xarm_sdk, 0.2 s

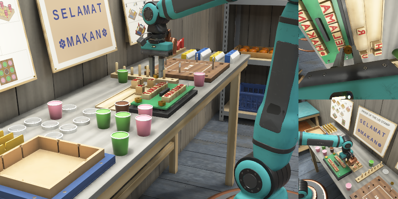R 484 -172 84, 0 1 -100, 100 -9 0, 24. Camera -34 1165 455, 36 -88 -31, -93 -38 -1
arm.set_servo_cartesian([484.1, -171.6, 83.7, 179.8, -0.9, 84.7])
arm.set_gripper_position(189)

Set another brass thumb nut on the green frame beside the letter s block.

arm.set_servo_cartesian([464.8, -217.6, 80.1, 179.9, 0.0, 88.2])
arm.set_gripper_position(119)
